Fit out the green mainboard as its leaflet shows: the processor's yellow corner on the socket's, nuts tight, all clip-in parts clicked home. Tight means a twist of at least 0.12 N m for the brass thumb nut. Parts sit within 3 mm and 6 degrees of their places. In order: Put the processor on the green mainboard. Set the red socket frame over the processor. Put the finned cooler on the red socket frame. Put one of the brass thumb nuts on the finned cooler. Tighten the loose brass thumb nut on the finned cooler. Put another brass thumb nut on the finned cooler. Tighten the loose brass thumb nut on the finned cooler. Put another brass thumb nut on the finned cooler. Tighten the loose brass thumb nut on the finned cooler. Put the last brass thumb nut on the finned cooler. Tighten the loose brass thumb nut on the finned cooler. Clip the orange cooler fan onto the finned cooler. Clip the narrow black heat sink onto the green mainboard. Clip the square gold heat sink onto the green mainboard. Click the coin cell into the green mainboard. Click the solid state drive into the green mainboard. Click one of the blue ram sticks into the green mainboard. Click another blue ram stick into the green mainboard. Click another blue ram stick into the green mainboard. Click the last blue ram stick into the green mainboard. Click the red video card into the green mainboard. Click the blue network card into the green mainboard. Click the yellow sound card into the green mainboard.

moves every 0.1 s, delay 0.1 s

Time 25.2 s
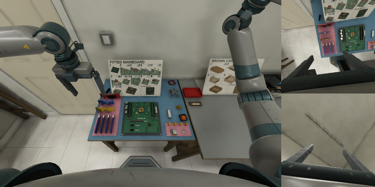C552 R603475354504404474585517450128e628593311 L438603330500600500600500500128e358535302 E500552

R448522520483500466500e548464463
R441527527480500465500e542460467
R439533532478500465500e534459473
R442538535477501466500e528458477
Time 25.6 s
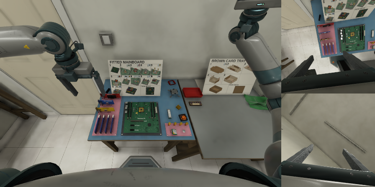C552 R584483362465407494582472451128e646579297 L438603330500600500600500500128e358535302 E500552

R449544537476502468500e524459479
R459549537476503470500e520461481
R470554536476505472500e517464482
R479558531479507474500e516468480
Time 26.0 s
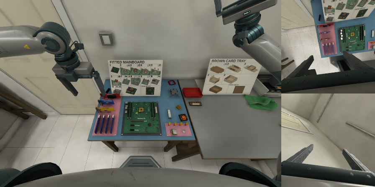C552 R569496373438423514568438460128e652570292 L438603330500600500600500500128e358535302 E500552

R483560523483508475500e514469481
R481559510491507475500e510472486
R473557492501503473500e507476490
R459554469514498471500e503477497
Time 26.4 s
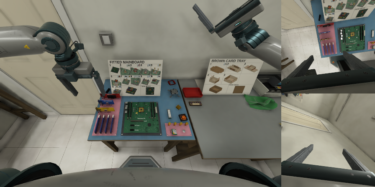C552 R563516382421448533544415471128e657560285 L438603330500600500600500500128e358535302 E500552

R446549446528491469500e499477505
R440544428539484469500e494478511
R443539418546479471500e492481516
R451536416550476474500e491481517
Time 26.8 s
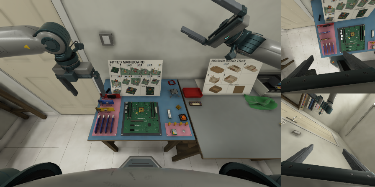C552 R548533368406470518518415451128e658553285 L438603330500600500600500500128e358535302 E500552

R462535419551474477500e490481518
R473535427550474480500e491482516
R482536435549474482500e491483515
R490537445547475483500e490483515
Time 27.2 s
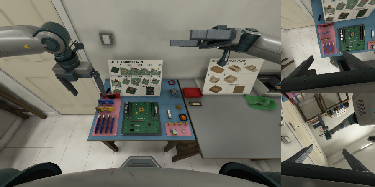C552 R534544343402497483516449416128e656547289 L438603330500600500600500500128e358535302 E500552

R497538455545475484500
R503538464542476485500
R508539472540477486500
R511540478537477486500
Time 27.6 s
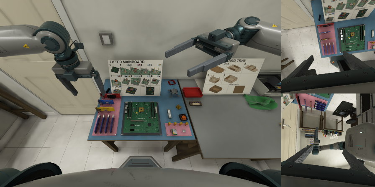C552 R532558326413532462538496408128e653542293 L438603330500600500600500500128e358535302 E500552

R514540484534478486500
R517539489531479485500e493488509
R520539493529480485500e493488508
R522538497526480485500e493488508
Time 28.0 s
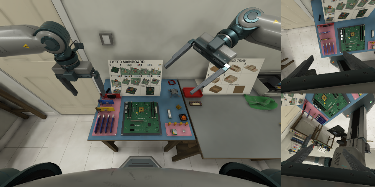C552 R537572321430559461561522424128e651539295 L438603330500600500600500500128e358535302 E500552

R523536499524481485500
R524534502522482485500
R524531503520483486500
R524529505518484486500
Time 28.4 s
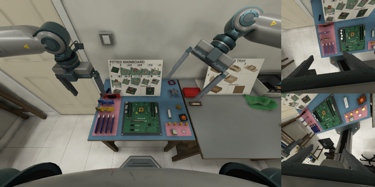C552 R544583321447577466577528443128e650537296 L438603330500600500600500500128e358535302 E500552

R524526506517485486500
R524524507516485487500
R523521508515486487500
R522519508513487488500
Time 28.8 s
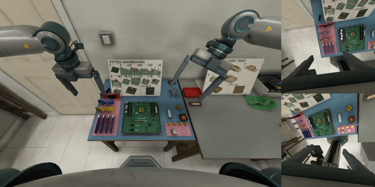C552 R551592323465590474590525464128e649536298 L438603330500600500600500500128e358535302 E500552

R520516508512488489500
R519514508511489489500
R518512508510490490500
R516510508509491491500
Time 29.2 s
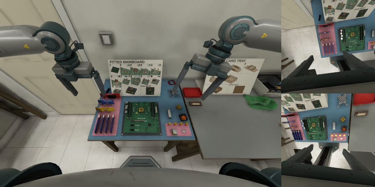C552 R559599326482597485597516482128e648535299 L438603330500600500600500500128e358535302 E500552

R515508507508492492500e497496503
R513506507508492492500
R512505507507493493500
R510504506506494494500
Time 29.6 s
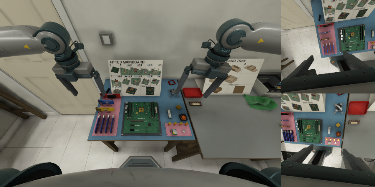C552 R564602329492599493599508492128e647534300 L438603330500600500600500500128e358535302 E500552

R509503505505495495500
R507502504504496496500
R506502503504497496500
R504501502503497497500
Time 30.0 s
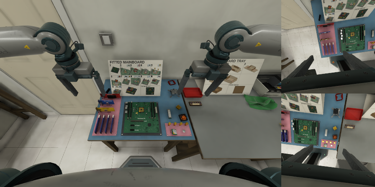C552 R567603331497600497600503498128e647534300 L438603330500600500600500500128e358535302 E500552

R503500501
hold
hold
hold
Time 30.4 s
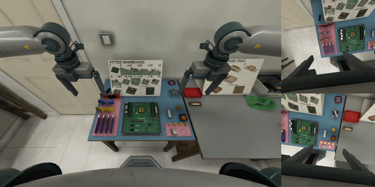C552 R568603332500600500600500501128e647534300 L438603330500600500600500500128e358535302 E500552

hold
hold
hold
R500499498
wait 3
R499508494499504500500 L496506506501501500500
R499520490498510500500 L491514515502503500500
R499535484495520500500 L485525527504506500500
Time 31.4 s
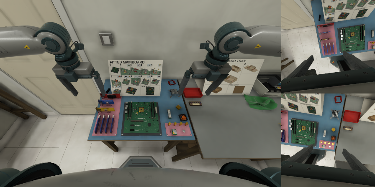C552 R568604331500600500600500500128e647534300 L438604331500600500600500500128e358535302 E500552

R498546480493529501500e503521501 L482533536505508500500
R497553477491537502500 L480540543506510500500
R496558475491542504460 L481543546507511500460
R495560474490546505460 L482544548508512500460e498522501
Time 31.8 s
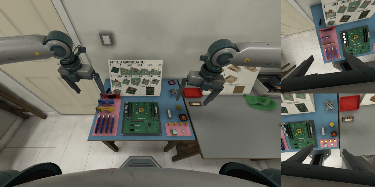C552 R567617326498600493596500472128e648540300 L433613341501600504600500492128e356541301 E500552

R495560474491548507460 L485545548508512499460e503521505
R494560475492549508460 L487546549508511499460e504521507
R494560476493549510473 L489547549508511499460
R494560477494548510500 L492547549507510499473
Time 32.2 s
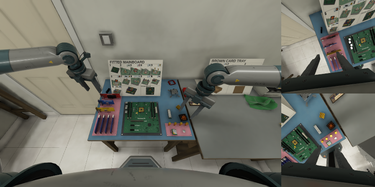C552 R565639317484598486563500422046e653555293 L427630359503599512597500478046e357550303 E500552

R494559478495545511500 L494547549507509499500
R495556480497540510500e512530468 L497548549506508499500
R496550483499533509500e510525472 L499548549505506499500
R497540487500523506500 L502548549504504499500
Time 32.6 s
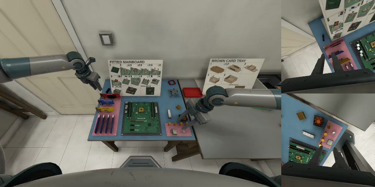C552 R563657311469595492523499403046e657564284 L425644374505598517595500469029e360557307 E500552

R498530490500514504500 L503548547
R499518494500507502500 L505546544
L507542540
L508533533
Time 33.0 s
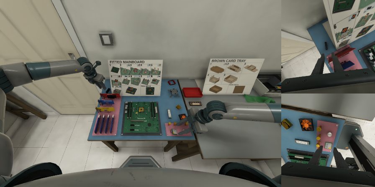C552 R563668308463593498502499400046e659569279 L426660389507598519594500465029e369565315 E500552

L507525525
L505514514
L503506507
hold
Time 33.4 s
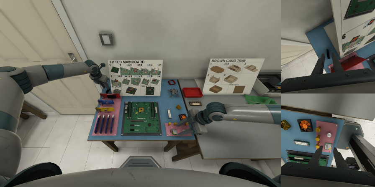C552 R563669307462593499501499400046e659570279 L428670398507598519594500465029e377572320 E500552

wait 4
L499499499
hold
hold
R497506499
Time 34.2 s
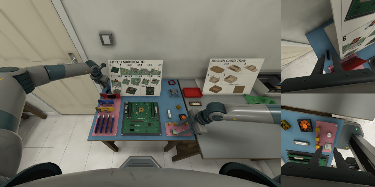C552 R563669307463593499501499400046e659570279 L428670399507598520594500466029e378572321 E500552

R494513499501501500500
R492518499
R491518498
R492516499
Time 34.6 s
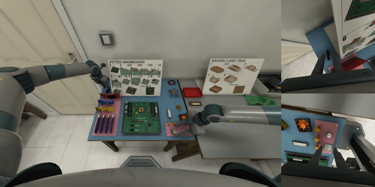C552 R561673307463593500501500400046e658572280 L428670399507598520594500466029e378572321 E500552

R493514499 L499499499
hold
hold
R499501499
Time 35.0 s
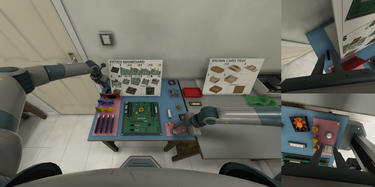C552 R559678307462593500500500400046e656576283 L428670399507598520594500466029e378572321 E500552

L500499499
R500500499500500500460
R500499499500500500460
R500499499500500500469
hold
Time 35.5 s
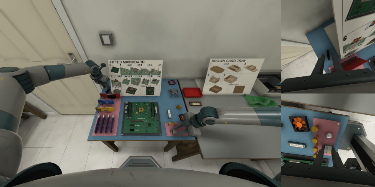C552 R559678307462593500500500400029e656576283 L428670399507598520594500466029e378572321 E500552

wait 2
R500488499
R499476500e502487501
R492462505500500498500
R482455511500500496500
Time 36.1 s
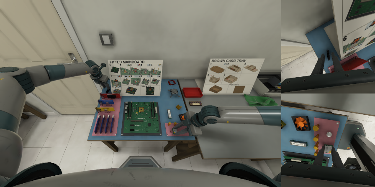C552 R559672308463593500500500400029e656573283 L428670399507598520594500466029e378572321 E500552

R469458521500500493500
R459467529500500491500
R451479535500500490500e445500577
R447488538500500489500e436501579
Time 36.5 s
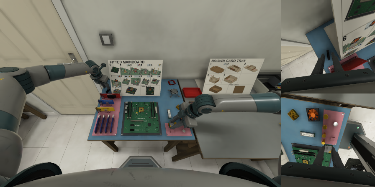C552 R549661315470595500500500400029e651571294 L428670399507598520594501466029e378572321 E500552

R445496539501500489500e428503575
R445501538501500489500e423503568
R446505538501500489500
R446508538501500489500
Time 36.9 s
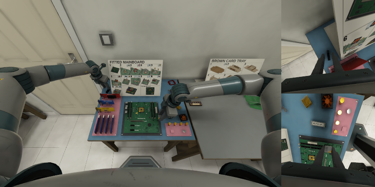C552 R530661329483599500500500400029e623572323 L428670399507598520594500466029e378572320 E500552

R446512538501500489500
R447514538501500490500
R451517535501500491500
R457518531501500493500
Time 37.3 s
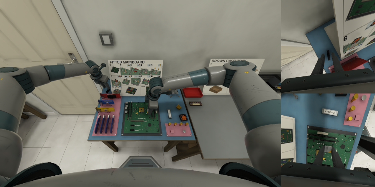C552 R513665341496600499500499400029e597575336 L428671399507598520594500466029e378572320 E500552

R467519523
R477518516501500498500
R488513508
hold
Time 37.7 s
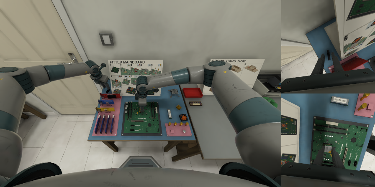C552 R504671348500600499500499400029e586578338 L428671399507598520594500466029e378572320 E500552

hold
hold
hold
R501502500
R502504500
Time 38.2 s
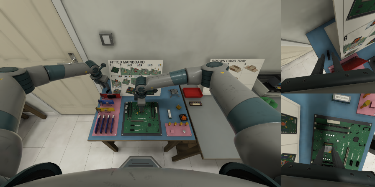C552 R503672348500600500500500400029e583579339 L428670399507598520594500466029e378572320 E500552

R502506500500499500500
R502506499
R501506499
R501505499
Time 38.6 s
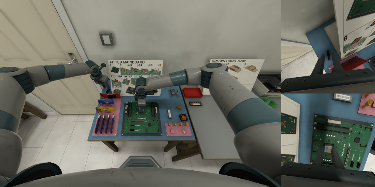C552 R503674349500600500501500400029e583580338 L428671399507598520594500466029e378572320 E500552

R501504499
hold
hold
hold
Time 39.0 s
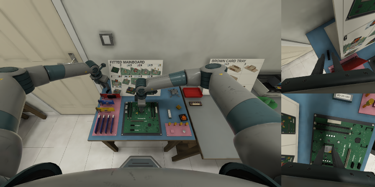C552 R503675349500600500501500400029e583581338 L428671399507598520594500466029e378572321 E500552

R501499499
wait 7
R501499499500500500510
R501499499500500500507
hold
hold
hold
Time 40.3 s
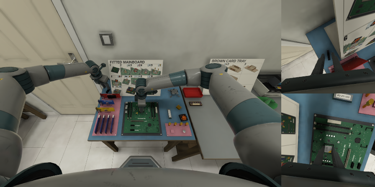C552 R503675348500600500501500400029e583581338 L428670399507598520594500466029e378572320 E500552

hold
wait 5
R502499499
hold
hold
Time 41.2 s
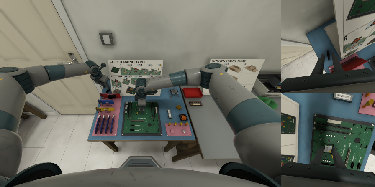C552 R503675348500600500501500400036e583580338 L428670399507598520594500466029e378572320 E500552

hold
R501498500
R504490502500502500500
R510480506500504501500
R522472515501511503500
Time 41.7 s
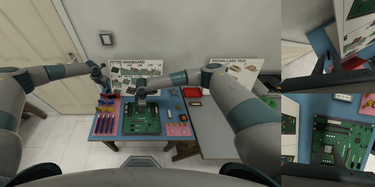C552 R504674349500600500501500400036e584580338 L428671399507598520594500466029e378572320 E500552

R535469525501517506500
R546470534501524507500
R552474539502527509540
R554479542502530509540
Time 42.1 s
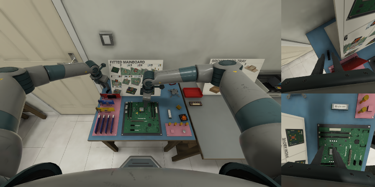C552 R513665356495600501485501401036e596575336 L428671399507598520594500466029e378572320 E500552

R555482544504531509532
R555486546504532509500
R556489548506532508500e541496477
R556492549506532508500e534497479
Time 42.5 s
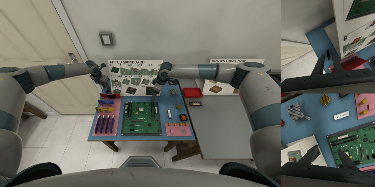C552 R530659370486599507452500412086e614573329 L428670399507598520594500466029e378572320 E500552

R556493550507531507500
R556496551507531506500
R555500552508530505500
R554503553508528504500
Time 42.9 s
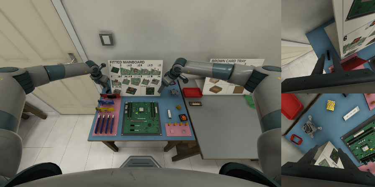C552 R550657389483596521421500438086e626573321 L428671399507598520594500466029e378572320 E500552

R552506555508525503500
R549511555507520503500
R545516556506516502500
R538522553
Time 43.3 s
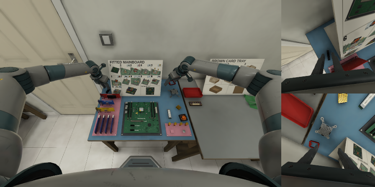C552 R565659405486594531408500460086e627575319 L428671399507598520594500466029e378572320 E500552

R529526548
R518526539
R509522529
R503514517
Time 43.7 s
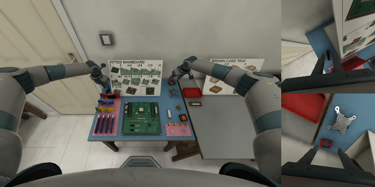C552 R576667422488593535405499468086e619580323 L428671399507598520594500466029e378572320 E500552

hold
hold
R499500499
hold
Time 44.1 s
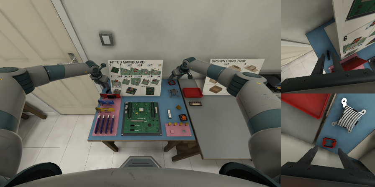C552 R577671426488593535405500468086e614582325 L428671399507598520594500466029e378572320 E500552

hold
hold
hold
R499498498
hold
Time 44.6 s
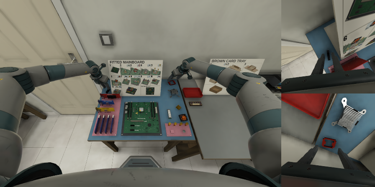C552 R577671426488593536405500467086e614583325 L428671399507598520594500466029e378572320 E500552

R499498499
hold
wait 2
R500506498500503500500
R500514498500505500500
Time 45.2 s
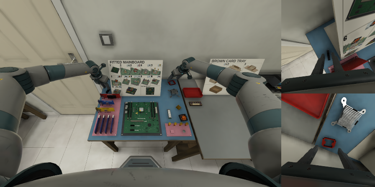C552 R577671426488593536405500467086e614583326 L428671399507598520594500466029e378572320 E500552

R500519498500506500500
R501519499500505500500
R500517499
R500514499
